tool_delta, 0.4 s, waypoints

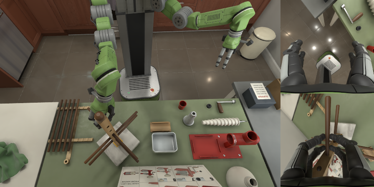R -183 610 215, -26 92 -30, 61 39 69, 7, tips 19 -11 147, 18 13 146, -18 12 147, -18 -12 146. L 486 644 607, 14 98 -14, -63 -2 -78, 126, tips 18 74 147, 18 -74 147, -18 -74 147, -18 74 147. Base. Camera 854, -2 86 50, 100 2 0

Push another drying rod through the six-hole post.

R500500500500500500505t500497500i500503500m500502500r500498500 L500500500500500500500 B500500500
